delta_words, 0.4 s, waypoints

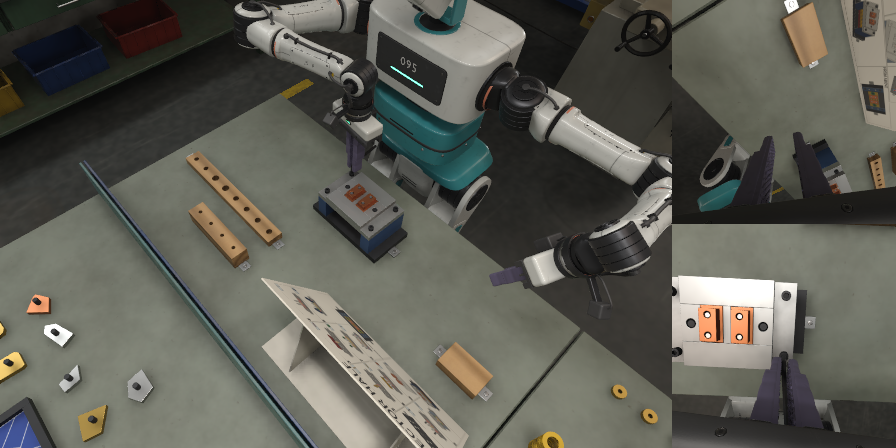R 52 858 790, 0 100 -1, -59 1 81, 9. L 328 775 426, -28 91 31, -90 -14 -40, 26. Base. Camera 983, 1 82 58, 100 -1 0

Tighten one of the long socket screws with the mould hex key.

R right 1 away 1 ccw 12 close 9 L right 0 B500500500
